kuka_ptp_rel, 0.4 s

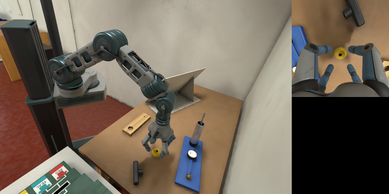R joints 115 -71 52 83 0 45 -128, 318 -469 796, 0 0 -100, 10 99 0, 72, tips 0 -46 157, 44 0 157, 0 44 157, -45 0 157. Torso joints 587. Base. Camera 34 -854 1372, 38 75 -54, 91 -41 8

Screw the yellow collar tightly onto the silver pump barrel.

PTP_REL {A1 -1.00, A2 1.15, A3 3.97, A4 -0.31, A5 -0.01, A6 -3.68, A7 -0.14}
GRIP(57.6)
SET_thumb({thumb_x 0.0, thumb_y 3.2, thumb_z 1.4})
SET_index({index_x 1.2, index_y 0.0, index_z 1.5})
SET_middle({middle_x 0.0, middle_y 0.2, middle_z 1.4})
SET_ring({ring_x -0.2, ring_y 0.0, ring_z 1.5})
